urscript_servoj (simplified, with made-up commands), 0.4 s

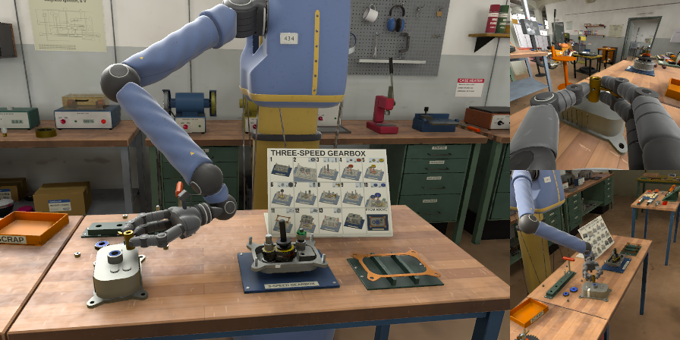R joints 58 45 -101 92 -37 -110 -107, 806 -507 100, 57 -82 -6, -82 -58 0, 15, tips 0 -20 176, 15 19 178, -15 18 177. Torso joints 919. Base. Camera 1659 -273 552, -95 6 -31, 6 100 2
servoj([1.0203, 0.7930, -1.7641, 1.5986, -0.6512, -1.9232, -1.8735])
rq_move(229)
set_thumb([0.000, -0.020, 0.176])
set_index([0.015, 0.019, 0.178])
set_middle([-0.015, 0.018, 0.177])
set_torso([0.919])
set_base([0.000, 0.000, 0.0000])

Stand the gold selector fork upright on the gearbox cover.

servoj([1.0384, 0.7825, -1.8187, 1.5835, -0.6663, -1.9184, -1.8232])
rq_move(254)
set_thumb([0.000, -0.005, 0.171])
set_index([0.015, 0.005, 0.173])
set_middle([-0.015, 0.007, 0.173])
set_base([0.000, 0.000, -0.0002])
